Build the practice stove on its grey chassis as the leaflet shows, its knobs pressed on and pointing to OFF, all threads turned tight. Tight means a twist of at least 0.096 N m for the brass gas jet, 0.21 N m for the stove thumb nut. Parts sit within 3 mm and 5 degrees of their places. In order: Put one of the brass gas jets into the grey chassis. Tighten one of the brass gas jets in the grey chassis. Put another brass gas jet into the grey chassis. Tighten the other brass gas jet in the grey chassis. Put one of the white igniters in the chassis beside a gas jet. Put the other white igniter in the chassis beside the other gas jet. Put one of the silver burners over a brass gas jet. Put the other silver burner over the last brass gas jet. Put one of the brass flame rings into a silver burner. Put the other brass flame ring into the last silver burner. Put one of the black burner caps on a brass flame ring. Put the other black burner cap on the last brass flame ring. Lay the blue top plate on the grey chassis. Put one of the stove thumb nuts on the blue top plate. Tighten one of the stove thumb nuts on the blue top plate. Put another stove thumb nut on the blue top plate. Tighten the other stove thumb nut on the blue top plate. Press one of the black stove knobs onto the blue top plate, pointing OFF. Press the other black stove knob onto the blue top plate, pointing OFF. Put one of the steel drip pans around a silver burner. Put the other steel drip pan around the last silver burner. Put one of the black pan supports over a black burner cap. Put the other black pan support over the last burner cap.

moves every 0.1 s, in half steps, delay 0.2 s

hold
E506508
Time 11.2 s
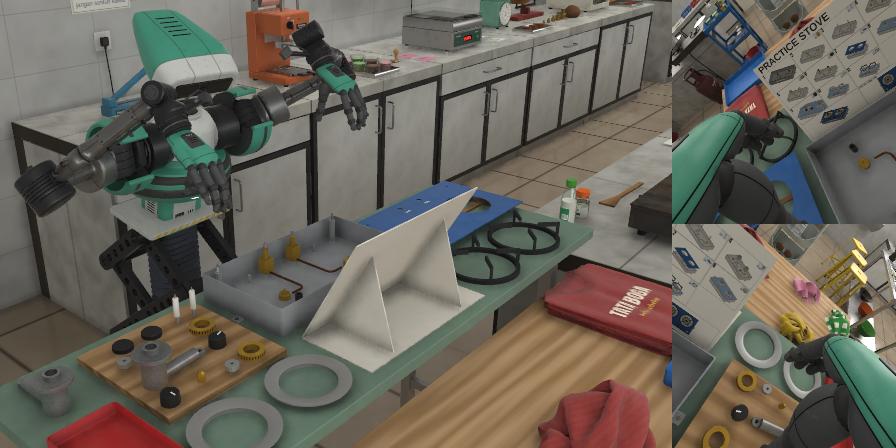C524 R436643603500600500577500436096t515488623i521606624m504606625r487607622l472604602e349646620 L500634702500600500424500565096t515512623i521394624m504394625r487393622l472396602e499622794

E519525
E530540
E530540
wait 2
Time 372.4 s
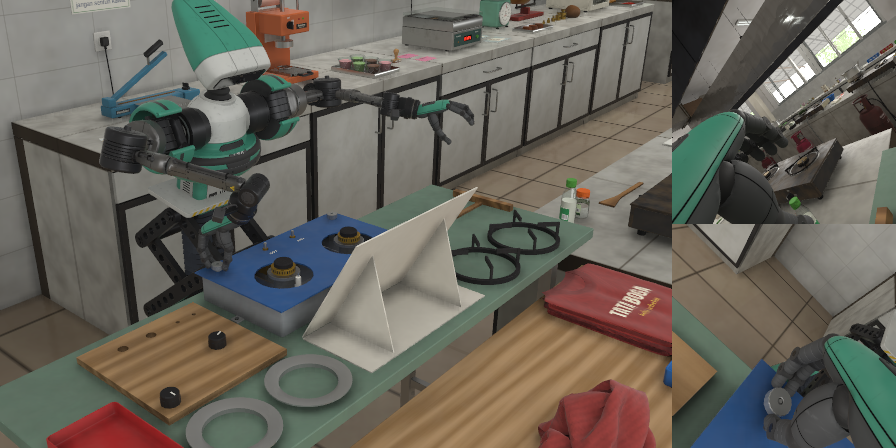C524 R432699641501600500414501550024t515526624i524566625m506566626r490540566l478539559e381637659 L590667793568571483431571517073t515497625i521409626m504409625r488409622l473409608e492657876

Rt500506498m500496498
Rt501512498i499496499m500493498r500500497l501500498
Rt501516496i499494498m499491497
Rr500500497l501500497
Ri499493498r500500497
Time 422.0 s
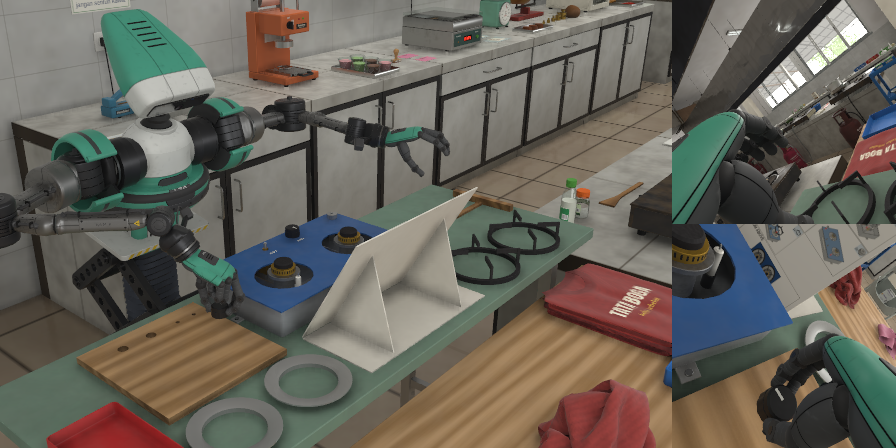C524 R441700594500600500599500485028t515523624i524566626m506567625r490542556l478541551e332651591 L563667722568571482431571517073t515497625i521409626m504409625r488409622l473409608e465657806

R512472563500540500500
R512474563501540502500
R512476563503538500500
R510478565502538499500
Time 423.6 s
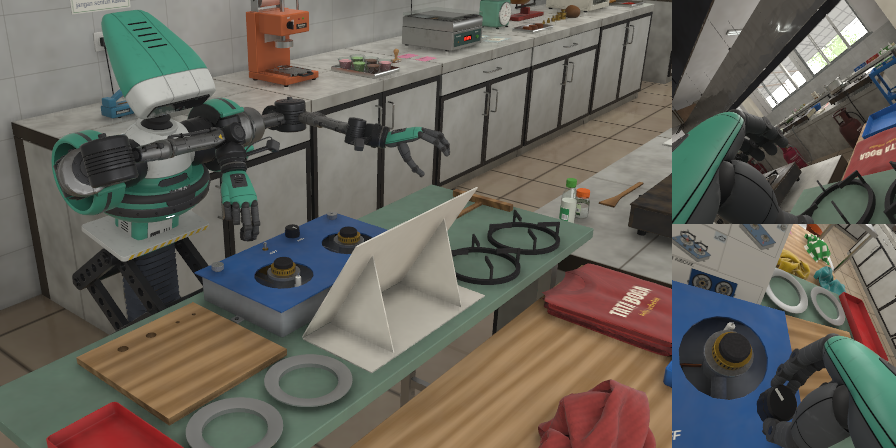C524 R450681646500600500532500405028t515523624i524566626m506567625r490542556l478541551e389625603 L563667722568571482431571517073t515497625i521409626m504409625r488409622l473409608e465657806

R510490565500538500500
R511502562500538500500
R511514556500536500500
R507530539501528502500
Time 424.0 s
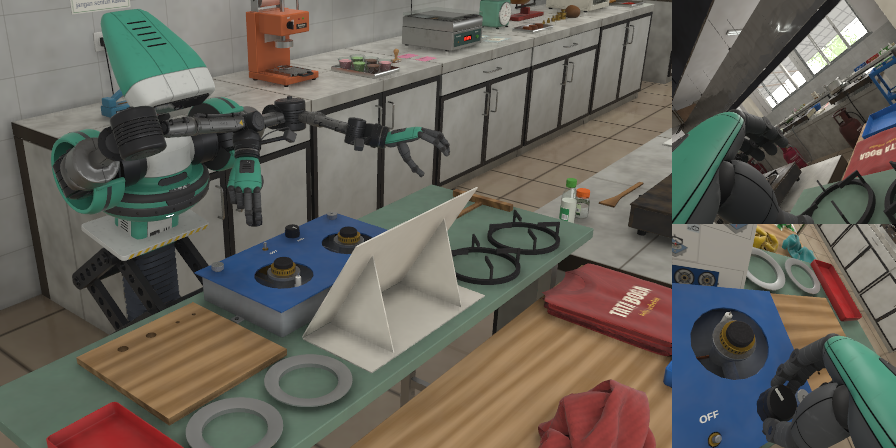C524 R453678661500600499501499400028t515523624i524566626m506567625r490542556l478541551e401616619 L563667722568571482431571517073t515497625i521409626m504409625r488409622l473409608e465657806

R503536519502518499500
R500524503502508499500
R499508498
Ri497485495r500501500l500500499
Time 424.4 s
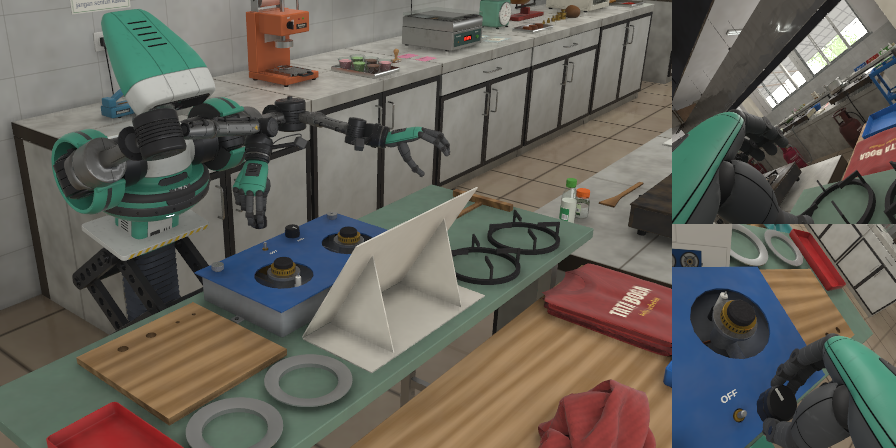C524 R454684668500600500482500402028t515523624i524566626m506567625r490542556l478541551e409619628 L563667722568571482431571517073t515497625i521409626m504409625r488409622l473409608e465657806

hold
R501502502
R507514502
R512526505
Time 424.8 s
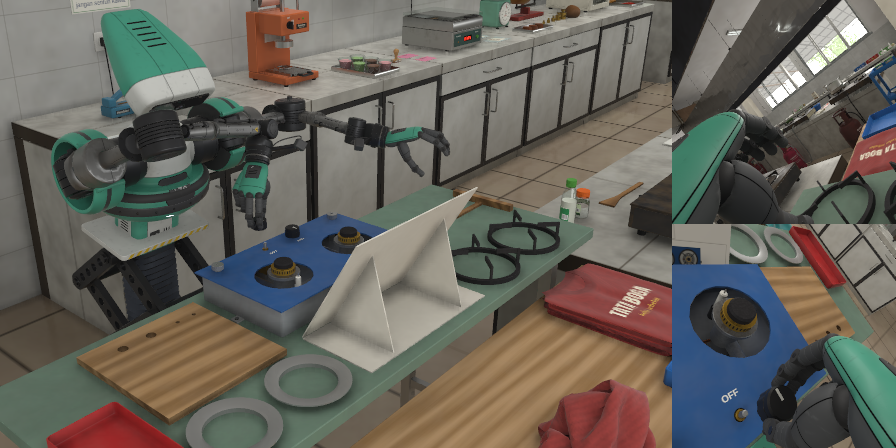C524 R454684668500600500482500402028t515523624i523566626m505566625r490543556l478542551e410620628 L563667722568571482431571517073t515497625i521409626m504409625r488409622l473409608e465657806

R515532508
R514530507e515524505
R508526503e514528501
R503522500e510526497
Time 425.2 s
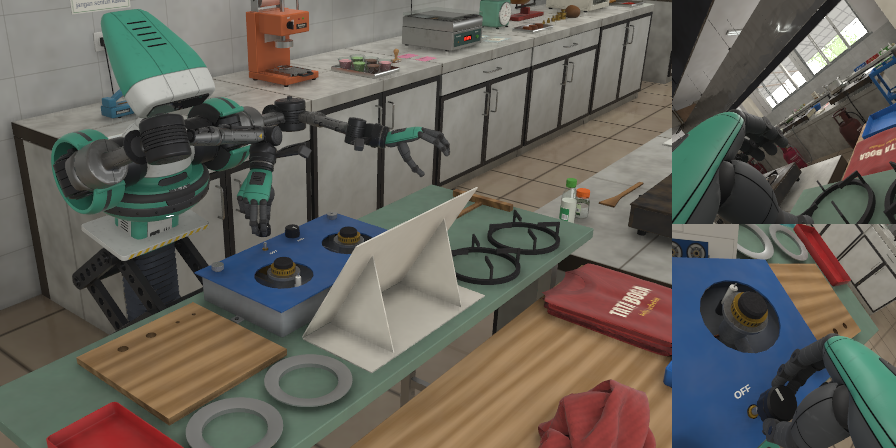C524 R457690669500600500482500402028t515523624i523566626m505566625r490543556l478541551e412622629 L563667722568571482431571517073t515497625i521409626m504409625r488409622l473409608e465657806

R500512500e506516498
hold
hold
hold
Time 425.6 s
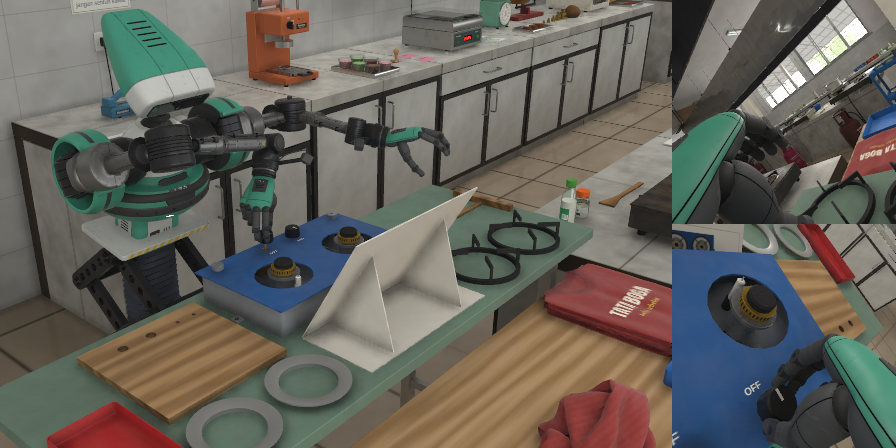C524 R458694669500600500482500402028t515523624i523566626m505566625r490543556l478541551e414627629 L563667722568571482431571517073t515497625i521409626m504409625r488409622l473409608e465657806

R500502500500498500500
R499506498500496500500
R497506497
hold
R499502498
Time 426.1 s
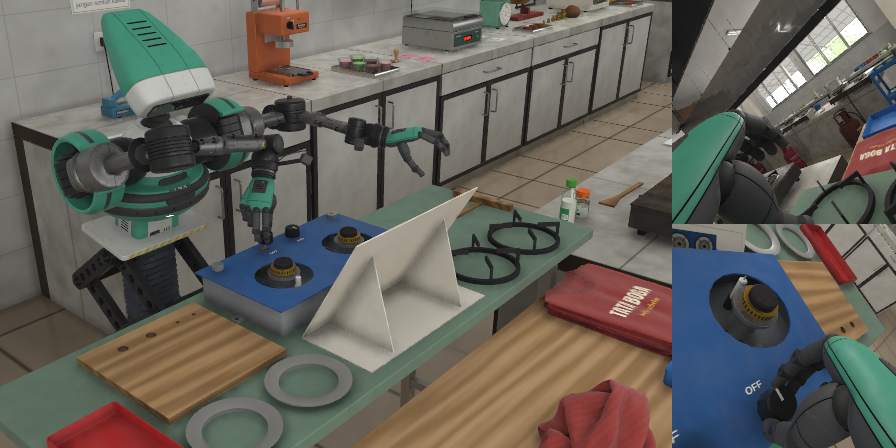C524 R458694669500600500484500401028t515523624i523566626m505566625r490543556l478541551e414627629 L563667722568571482431571517073t515497625i521409626m504409625r488409622l473409608e465657806

R497504500
R497504500
R500504500
R501506502e503510497
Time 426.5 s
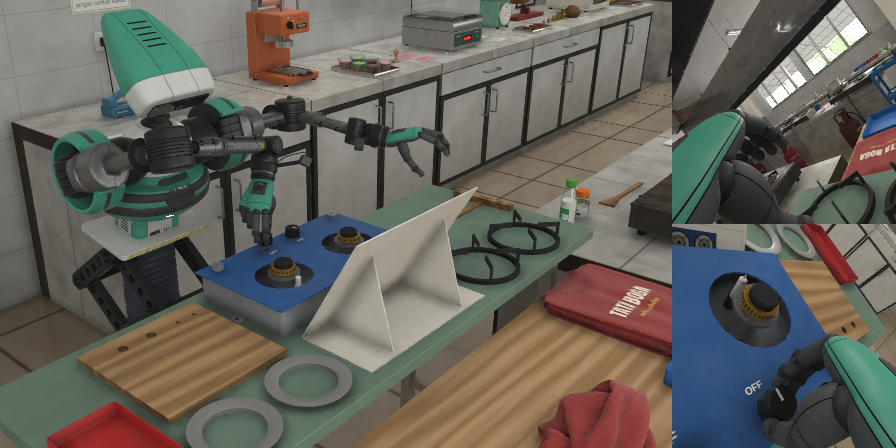C524 R457695669500600500484500401028t515523624i523566626m505566625r490543556l478541551e414627628 L563667722568571482431571517073t515497625i521409626m504409625r488409622l473409608e465657806

R501506502e505518496
R500504500
R500502500t501527492m501488496
hold
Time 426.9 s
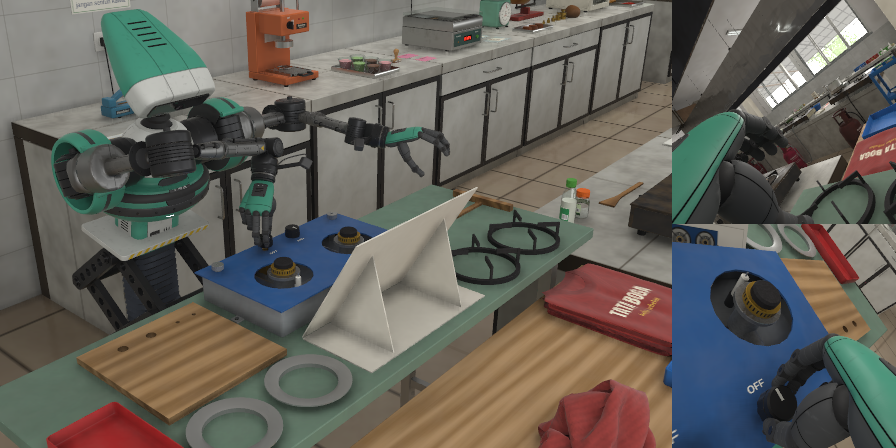C524 R457696669500600500484500401028t515523624i523566626m505566625r490543556l478541551e414629628 L563667722568571482431571517073t515497625i521409626m504409625r488409622l473409608e465657806

hold
R500504500
R500510500
hold
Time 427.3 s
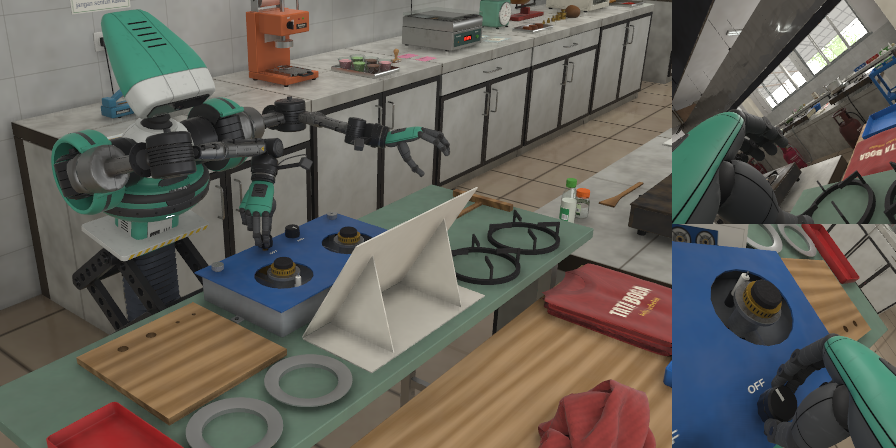C524 R457697669500600500484500401028t513523624i523566626m507567625r490543556l478541551e415630628 L563667722568571482431571517073t515497625i521409626m504409625r488409622l473409608e465657806

hold
Rt504527491
hold
Rt505532489i498483494m499485494
Rt506539484i498478492m499481492
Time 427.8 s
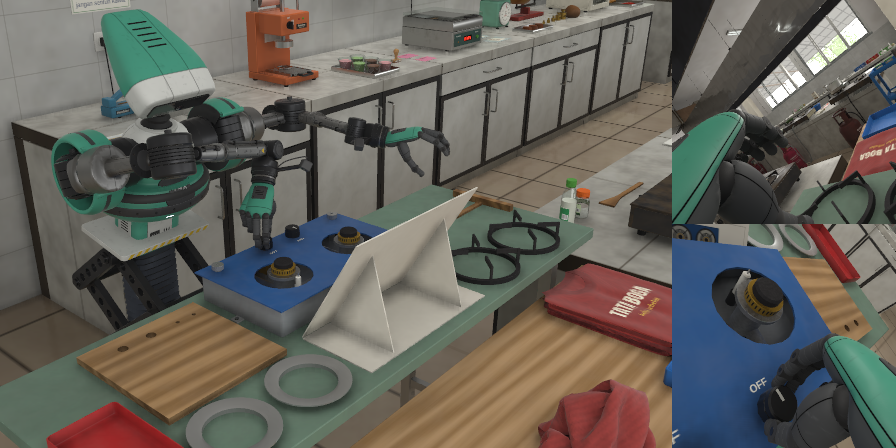C524 R457698669500600500484500401028t513523624i523566626m507567625r490543556l478541551e415631628 L563667722568571482431571517073t515497625i521409626m504409625r488409622l473409608e465657806

R500502500t506540483m499481491
R500506500t506540483m499480491
R500512500e505520496
R500516500t507540483e505532490
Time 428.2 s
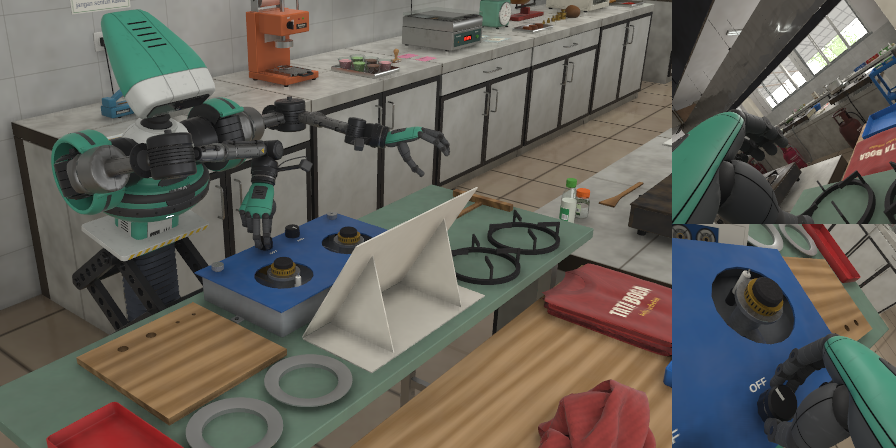C524 R457698669500600500484500401027t513524624i525565626m507567625r490543556l478541551e415631628 L563667722568571482431571517073t515497625i521409626m504409625r488409622l473409608e465657806

R500522500i495479491e505528493
R500526500e505524496
R500530500e504518499
R500534500t506540483i495480493m499481492
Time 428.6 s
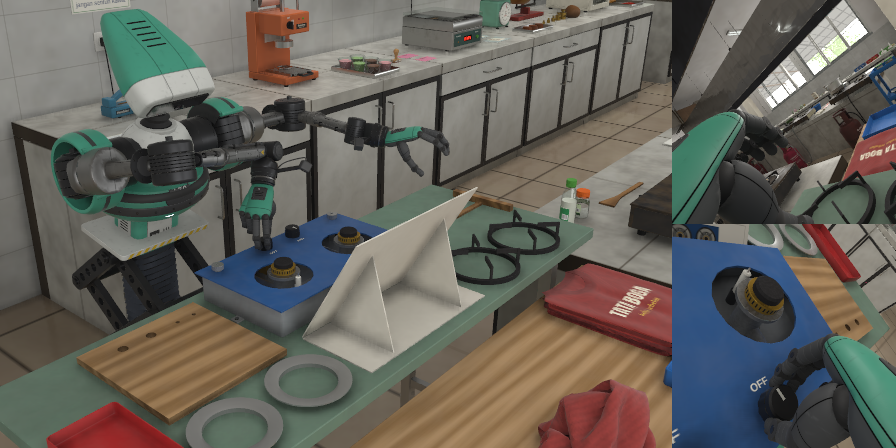C524 R457699669500600500484500401026t513524624i526564625m506567625r490543556l478541551e415634627 L563667722568571482431571517073t515497625i521409626m504409625r488409622l473409608e465657806

R501536502
R500536503
hold
hold
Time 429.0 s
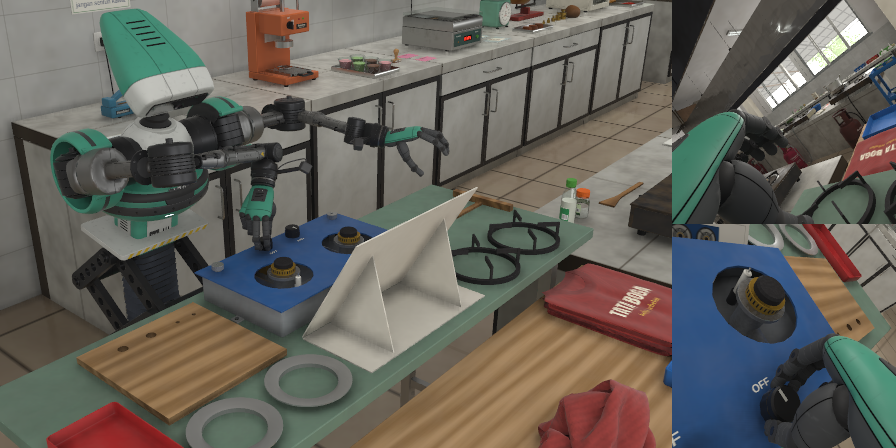C524 R457699669501600499484500401026t513523624i524563625m506566623r490543556l478541551e416635627 L563667722568571482431571517073t515497625i521409626m504409625r488409622l473409608e465657806

R497522503
R497516503
R498510501
R498502501
R497496503
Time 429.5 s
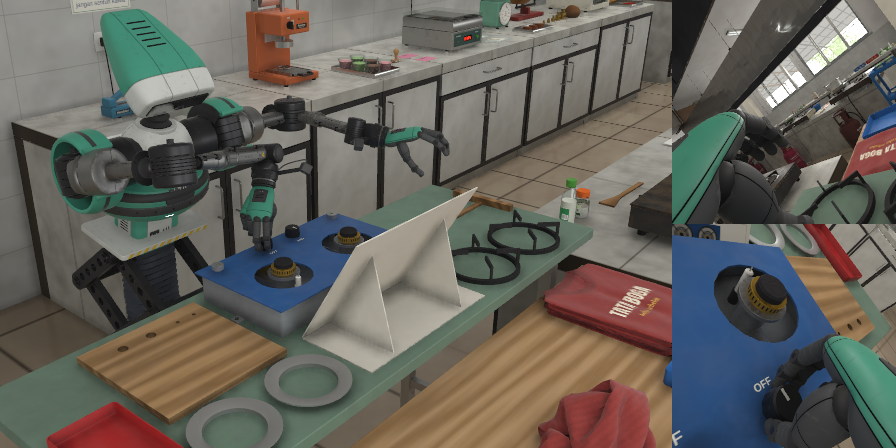C524 R458700669501600499484500401026t513523624i523563625m505566623r490543556l478541551e416635627 L563667722568571482431571517073t515497625i521409626m504409625r488409622l473409608e465657806

R497492503
R497490503
hold
hold
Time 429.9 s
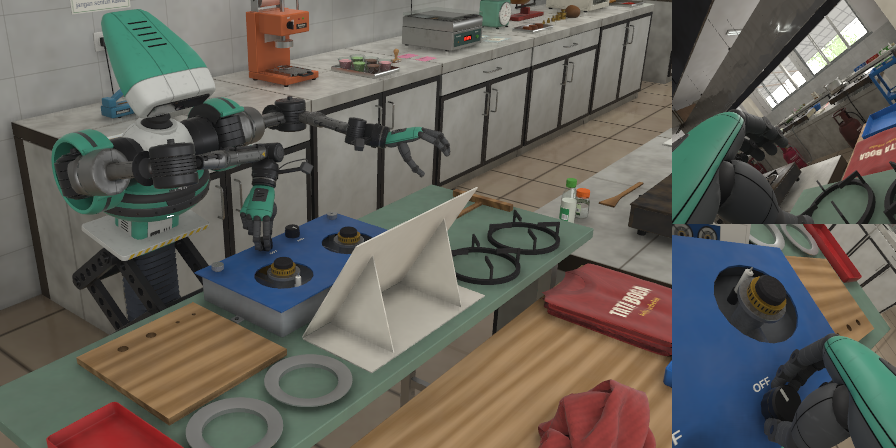C524 R458699669500600500484500401027t513523624i523564625m505567624r490543556l478541551e416635627 L563667722568571482431571517073t515497625i521409626m504409625r488409622l473409608e465657806

R497494500502504499500
R497496500502508499500
R498498501500510500500
R497500503500508500500
R497500503503506500500
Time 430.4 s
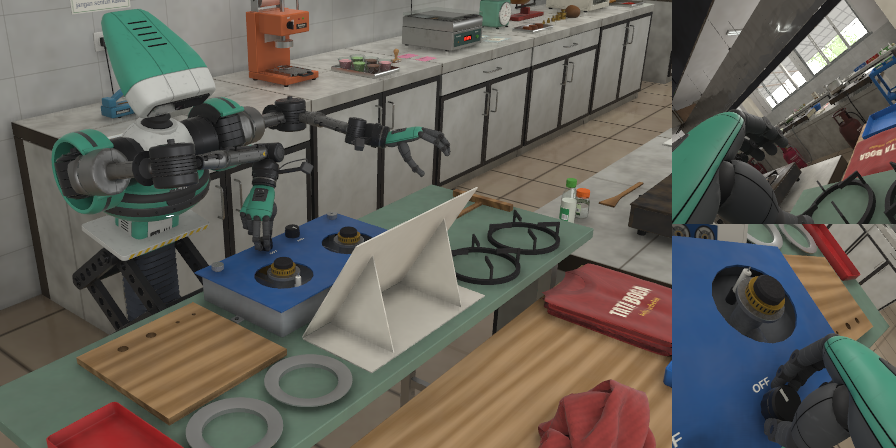C524 R458699669500600500482500402027t513523624i523564625m505567624r490543556l478541551e416635627 L563667722568571482431571517073t515497625i521409626m504409625r488409622l473409608e465657806

hold
hold
R497500503500500500500t503522495i499490497m500490497
Rt499500500i500499500m500499500
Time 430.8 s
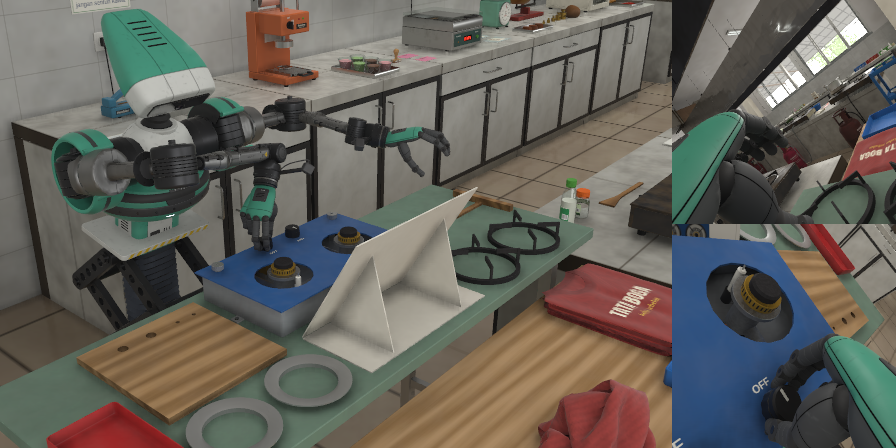C524 R458699669500600500478500402027t513524624i523564625m505567624r490543556l478541551e416636627 L563667722568571482431571517073t515497625i521409626m504409625r488409622l473409608e465657806

Rt500499500i500501500m500501500
Rt500499500i499502500m500501500
Rt500499500i499502500m500502500
Rt500498500i499502500m500502500
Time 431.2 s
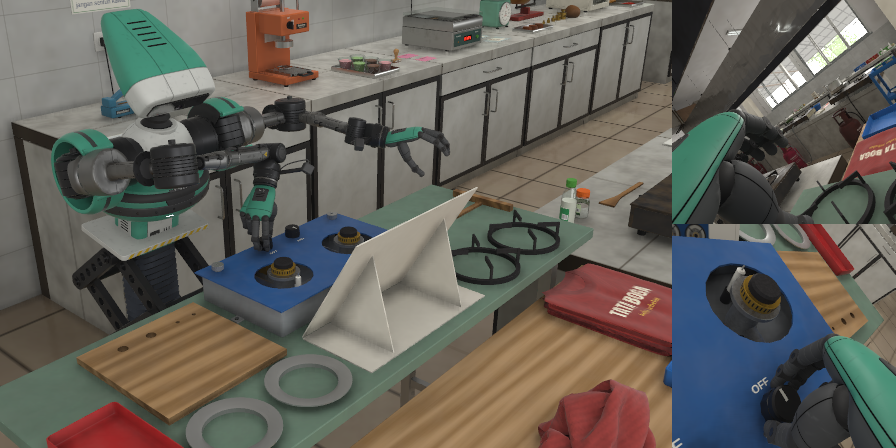C524 R458699669500600499478499402030t513522624i524565626m505568625r490543556l478541551e416636627 L563667722568571482431571517073t515497625i521409626m504409625r488409622l473409608e465657806

Rt501494499i500509499m500509500r500498503l500499503
Rt501494500i500513499m501510500r500497504
Rt501497500i500510499m501507500r500498506l501498506
Rt501500500i500503500m501501500r500500504l501499503
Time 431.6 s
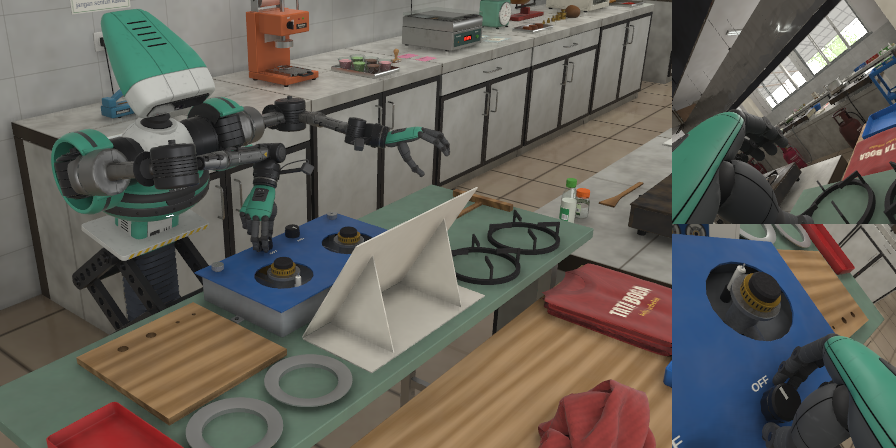C524 R457700669500600500478500402038t513519624i523570626m505573625r490542557l478541551e416636627 L563667722568571482431571517073t515497625i521409626m504409625r488409622l473409608e465657806

R500500497t501501500i500498500m500498500r500500503
Rr500500502l500500502
R502500499r500500502
Rr500500502
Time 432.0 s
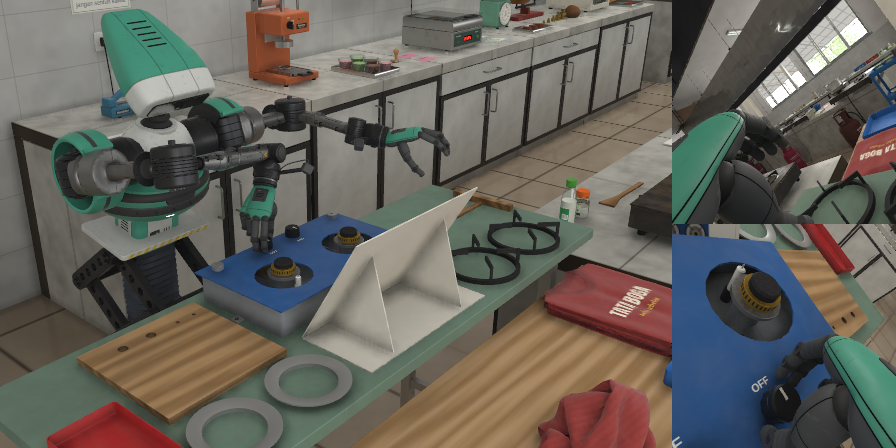C524 R457700669500600500478500402047t514516624i523578625m506578625r490540563l478539556e416636627 L563667722568571482431571517073t515497625i521409626m504409625r488409622l473409608e465657806

Rr500500502l501500502
R500498500
hold
hold
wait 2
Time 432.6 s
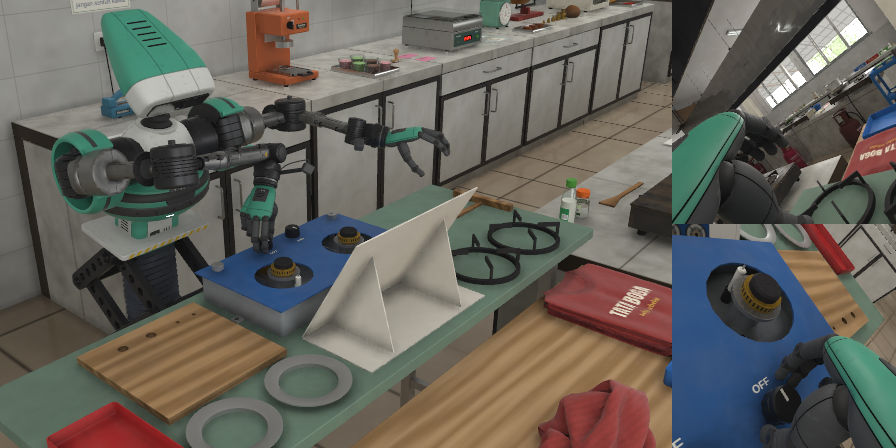C524 R458699669500600500478500402046t515516624i523577625m506577625r490540566l479539559e416636627 L563667722568571482431571517073t515497625i521409626m504409625r488409622l473409608e465657806

hold
R500492500
R500476500
R500462500e495476504
R499458498e491468502
R500468500e493472504
R500484500
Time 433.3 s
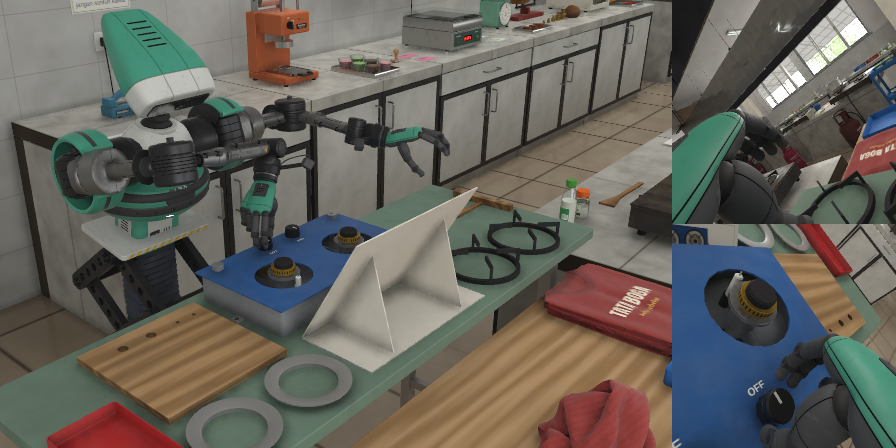C524 R458695669500600500478500402046t515516624i523577625m506577625r490540566l479539559e415634627 L563667722568571482431571517073t515497625i521409626m504409625r488409622l473409608e465657806

R498496501
hold
hold
Rt500499501i500502501m500499500
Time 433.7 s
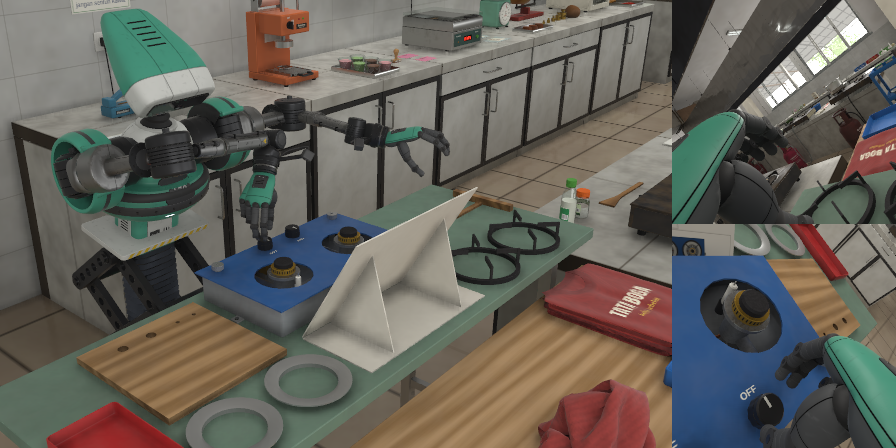C524 R458691669500600500478500402046t515516624i523577625m506577625r490540566l479539559e414630628 L563667722568571482431571517073t515497625i521409626m504409625r488409622l473409608e465657806

Rt500494501i498509502m499491497
Rt500484501i495518501m499475480
Rt501477499i495520499m500469461
Rt501479498i494518497m501481462
Rm501492476
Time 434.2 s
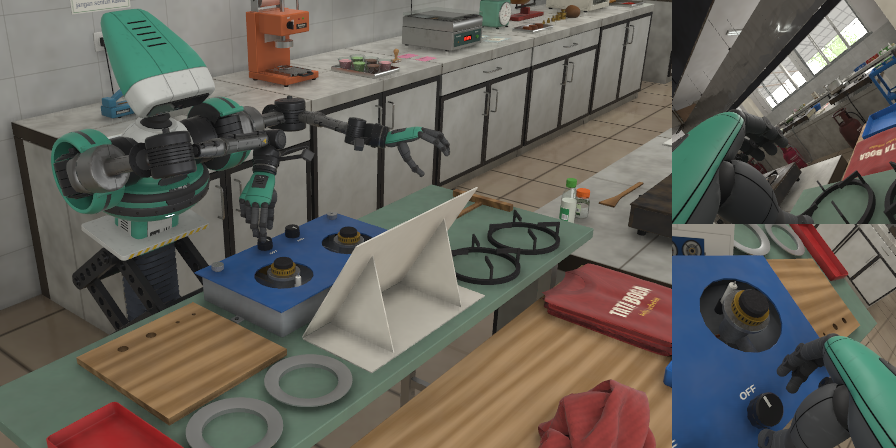C524 R458691669500600500478500402052t514509625i521588627m505564618r490540566l479539559e414630628 L563667722568571482431571517073t515497625i521409626m504409625r488409622l473409608e465657806

Rm501499489
Rm500499494
Rm500500496
hold
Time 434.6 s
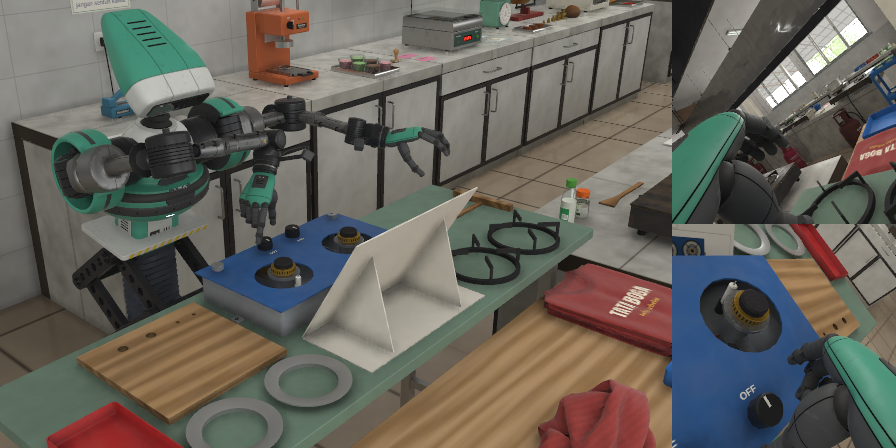C524 R458691669500600500478500402071t515488623i516605624m506544579r490540566l479539559e414630628 L563667722568571482431571517073t515497625i521409626m504409625r488409622l473409608e465657806

hold
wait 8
R494490474499500498500t500506502i500494502
R486482444497500500500t500511501i500488501e467468468
R478486416t500514500i500485499e448444460
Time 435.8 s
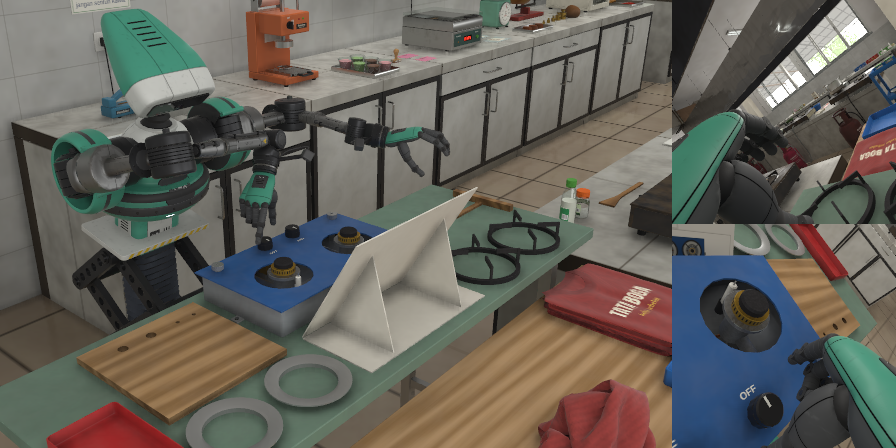C524 R458691669500600500478500402071t515488623i515605624m506544575r490540566l479539559e414630628 L563667722568571482431571517073t515497625i521409626m504409625r488409622l473409608e465657806

R475498400496498501500t500511498i500489495e436434462
R476504392t500509494i500490488e431444459
R479508389t500510487i501489484e435470455
R482508389497500503500t500510485i499496493e438474461
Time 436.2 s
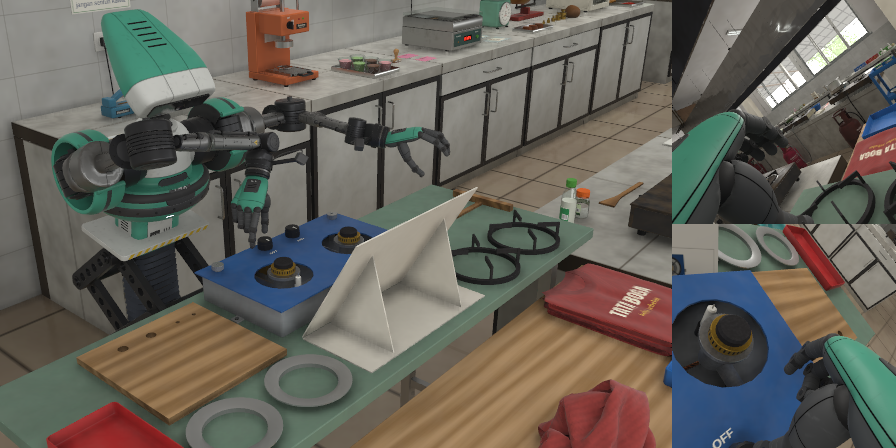C524 R454689653500600498478498402048t516503624i515589623m506544575r490540566l479539559e404620620 L563667722568571482431571517073t515497625i521409626m504409625r488409622l473409608e465657806

R483510388496500501500t499504491i500497494e442482466
R488508390496500501500t499501498i500499499e447492466
R490510390496498501500t500505501i501494498m500500498r500500499l500500499
R495508389t500502499i500499500m500500499r500499500l500499500
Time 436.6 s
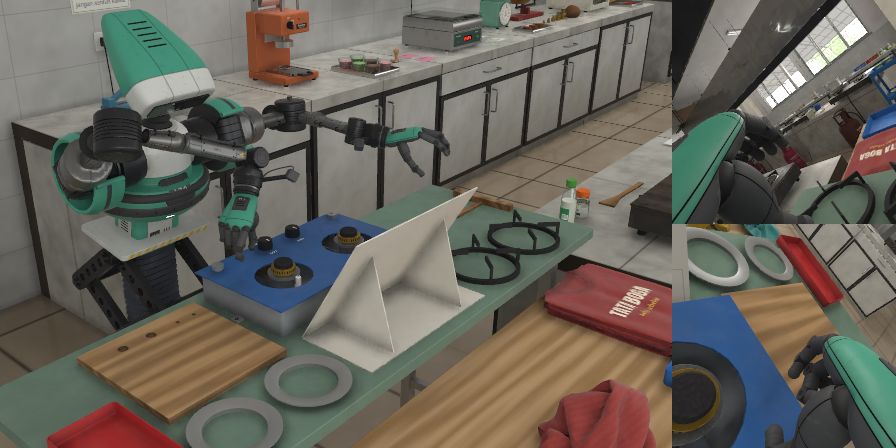C524 R450691630499600496479496402032t516515609i515579610m506544575r490540566l479539559e391614611 L563667722568571482431571517073t515497625i521409626m504409625r488409622l473409608e465657806

R496510388496500501500t501506498i501496499m500500498r500500498l500500499e458528460
R499510388494500500500t501499497i500503499m500500501r500500501l500500501e464526467
R502512388r500500501e468520475
R506510390496500501500t500497499
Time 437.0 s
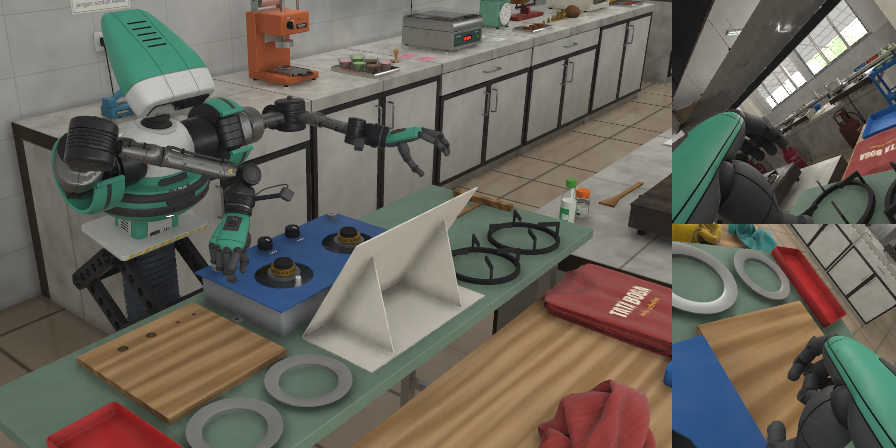C524 R448693606499600494480494402026t515518609i516575608m506544573r490540565l479539559e381617603 L563667722568571482431571517073t515497625i521409626m504409625r488409622l473409608e465657806

R509510390496500501500
R513510389494498500500e490536479
R516512389e496542480
R519514389496498498500e504544483
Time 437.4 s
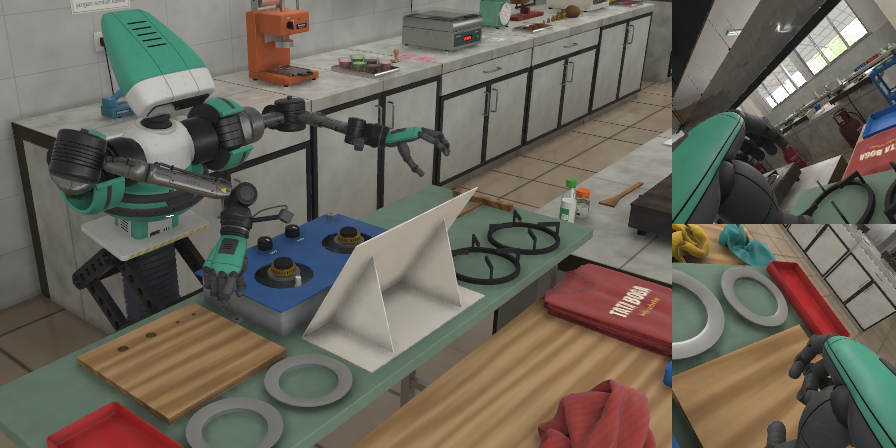C524 R449695586498600492480492402029t516516607i516578608m506544574r490540566l478539560e376622598 L563667722568571482431571517073t515497625i521409626m504409625r488409622l473409608e465657806

R520516391494500500500e512546487
R523522394e525546495
R527530399496500498500e533542501
R527538406496498498500e543540508
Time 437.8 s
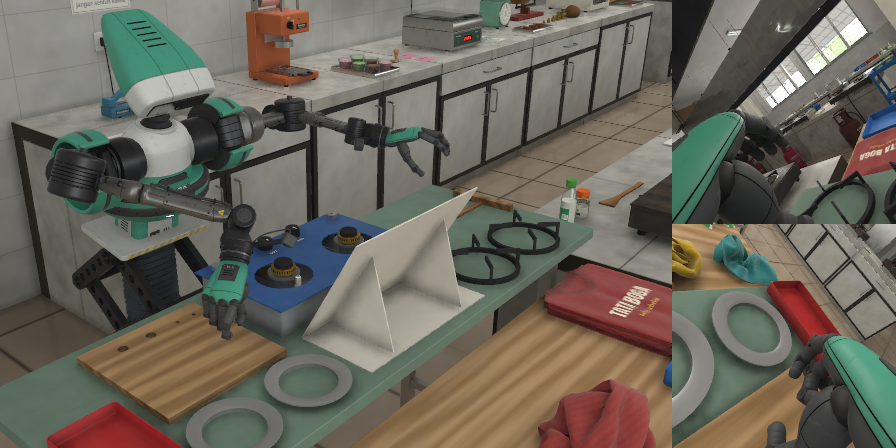C524 R453698559498599490481489402030t516516607i516578608m506544574r490540566l478539560e376631595 L563667722568571482431571517073t515497625i521409626m504409625r488409622l473409608e465657806

R525552421496498501500
R520552446
R514546473496500498500
R506528492
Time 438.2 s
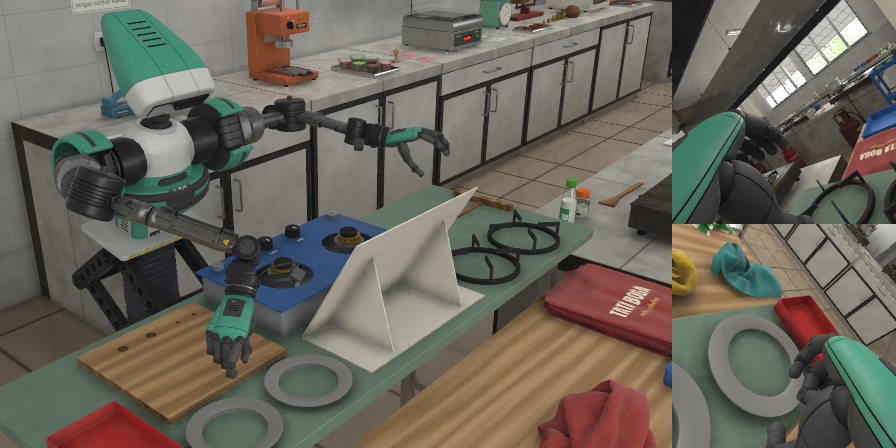C524 R457706539497599488482488402030t516516607i516578608m506544574r490540566l478539560e385640596 L563667722568571482431571517073t515497625i521409626m504409625r488409622l473409608e465657806

R503510500
hold
R501500502
R501502502
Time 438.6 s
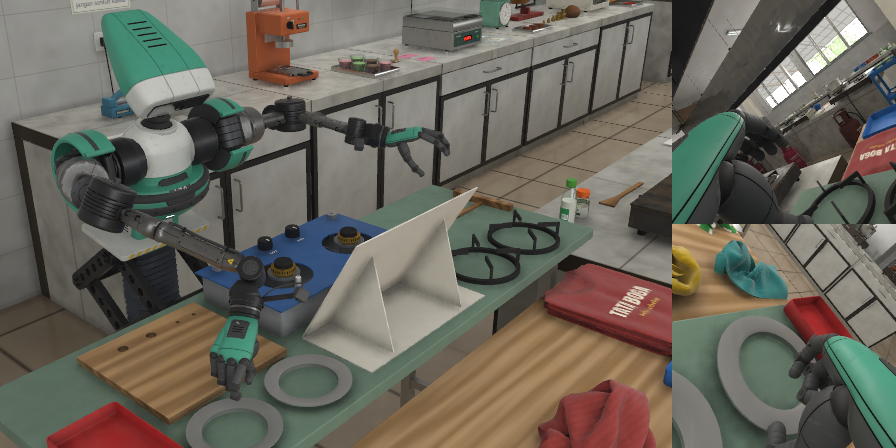C524 R459713535497599486482486403030t516516607i516578608m506544574r490540566l478539560e388645597 L563667722568571482431571517073t515497625i521409626m504409625r488409622l473409608e465657806

R501516502
R503532503
R501536504
R501532502502498499500
